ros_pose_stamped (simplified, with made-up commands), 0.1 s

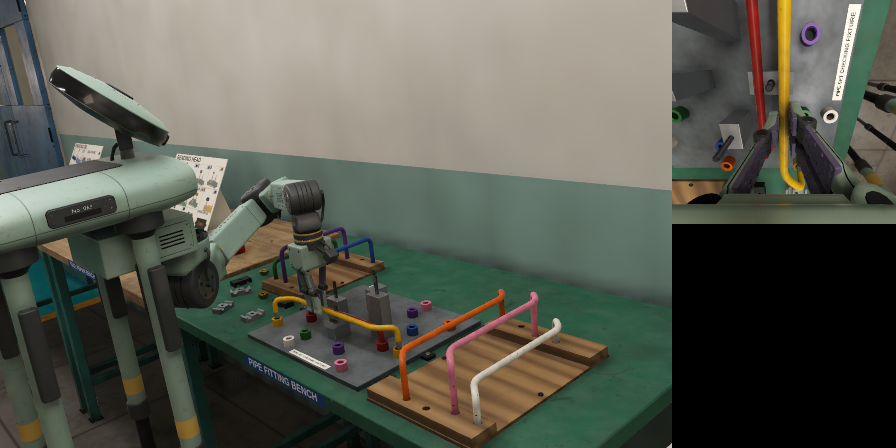R 437 -193 81, 0 0 -100, -100 0 0, 11. Base. Camera -365 -1365 652, 58 77 -27, 77 -62 -13
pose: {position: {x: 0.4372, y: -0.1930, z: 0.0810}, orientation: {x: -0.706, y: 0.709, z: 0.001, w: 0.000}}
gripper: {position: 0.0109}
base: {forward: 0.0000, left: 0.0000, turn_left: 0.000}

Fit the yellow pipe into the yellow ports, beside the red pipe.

pose: {position: {x: 0.4370, y: -0.1929, z: 0.0759}, orientation: {x: -0.705, y: 0.709, z: 0.000, w: 0.000}}
gripper: {position: 0.0000}
base: {forward: 0.0000, left: -0.0001, turn_left: 0.000}
